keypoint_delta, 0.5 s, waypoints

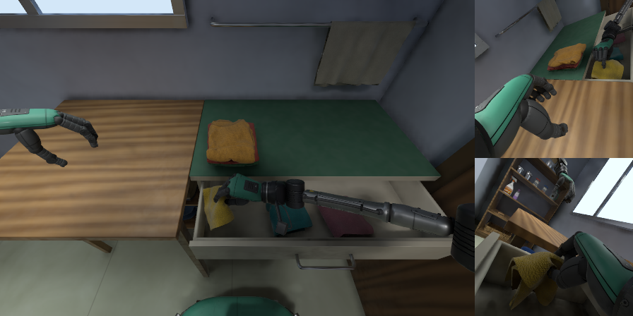R -53 522 281, -66 75 7, -73 -66 18, 0, tips 12 37 123, 17 57 125, 7 45 63, -10 43 56, -22 42 51. L -376 324 304, 26 97 0, -73 20 -65, 60, tips 15 -9 125, 21 -84 125, 4 -84 125, -13 -84 121, -28 -87 109. Base. Head 0 41. Camera 1286, 0 75 66, 100 0 0

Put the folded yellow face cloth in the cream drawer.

R499509505507504495505505492t507532484i506469483m500500500r500500501l500500500 L500500500496501497503499503t500499500i500500500m500500500r500500500l500501500 B500500500 E500500
